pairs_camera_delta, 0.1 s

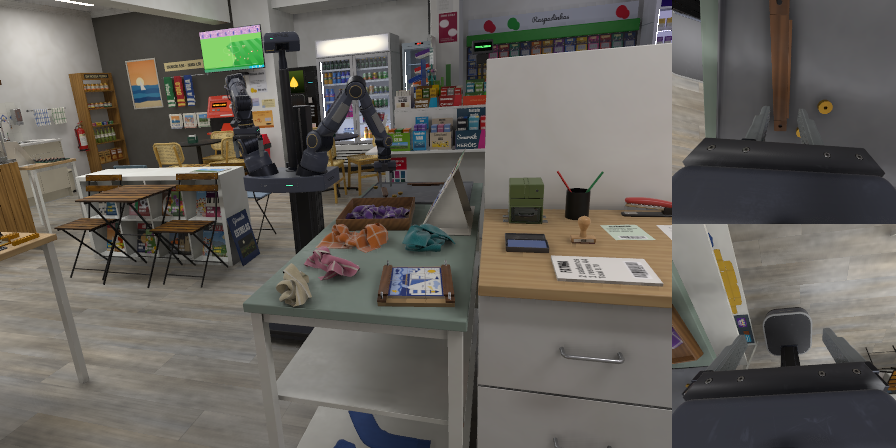R -390 -314 2107, 8 95 29, -95 -2 32, 110. L 259 -206 2426, 8 96 28, 99 -4 -13, 40. Base. Camera 576, -8 -96 -28

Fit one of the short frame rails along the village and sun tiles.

R: position x=+0 y=+0 z=+0 | L: position x=-3 y=+3 z=+7 rotation rx=-0.2 ry=-3.8 rz=-1.1
